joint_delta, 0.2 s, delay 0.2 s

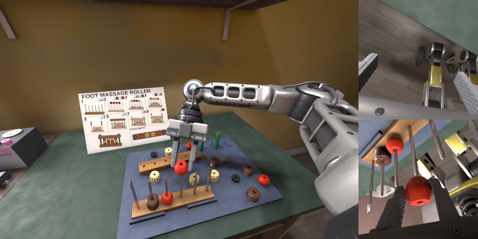R joints 95 58 -93 108 -51 87 -85, 336 -171 921, -42 42 -81, -71 -70 0, 38. L joints 110 74 -76 129 -64 111 -119, 289 281 1016, 0 0 -100, 0 -100 0, 110. Torso joints 319. Base. Camera 119 -43 1217, 76 -41 -51, -48 -88 0

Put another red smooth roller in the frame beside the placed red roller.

R442501481500453455468495 B500500500
